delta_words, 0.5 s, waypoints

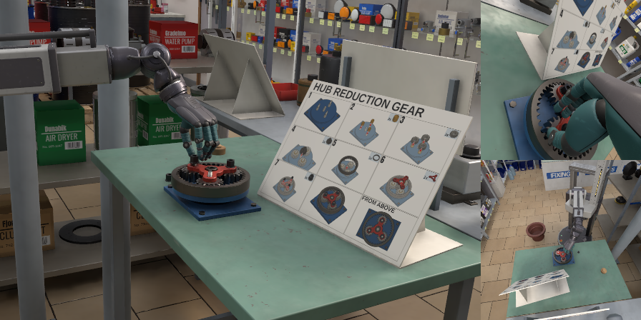R -76 382 1275, 0 100 0, 92 0 -39, 25, tips 15 28 122, 21 67 123, 4 68 123, -12 67 120, -28 71 108. Base. Camera 480, 1 30 95, 100 -5 0

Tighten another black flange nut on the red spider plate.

R left 27 near 37 tipaway 0 close 1t500500500i500500500m500499500r500500500 B500500500
